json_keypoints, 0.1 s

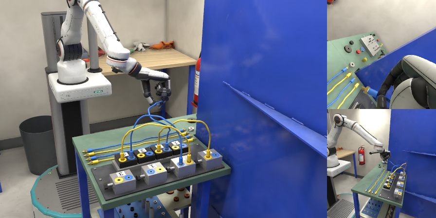R 649 269 216, 30 21 -93, -16 97 16, 0, tips 23 56 155, 27 73 157, 9 64 89, -14 61 79, -31 60 72. Base. Camera 1834 -303 787, -82 40 -41, 43 90 2
{"arm": {"points": [613.4, 244.6, 327.8, 650.4, 259.6, 214.2, 647.3, 279.1, 217.5], "thumb": [23.5, 55.9, 154.7], "index": [26.7, 73.0, 156.9], "middle": [9.5, 63.8, 88.8], "ring": [-14.1, 60.9, 79.0], "little": [-31.1, 59.6, 71.8]}, "base": [0.0, 0.0, 0.000]}

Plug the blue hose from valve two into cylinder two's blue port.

{"arm": {"points": [623.7, 277.6, 348.2, 673.1, 298.3, 240.4, 669.2, 317.5, 244.1], "thumb": [28.8, 81.5, 139.8], "index": [31.9, 49.6, 140.5], "middle": [9.4, 63.2, 89.6], "ring": [-14.3, 60.8, 79.1], "little": [-30.4, 59.4, 72.2]}}
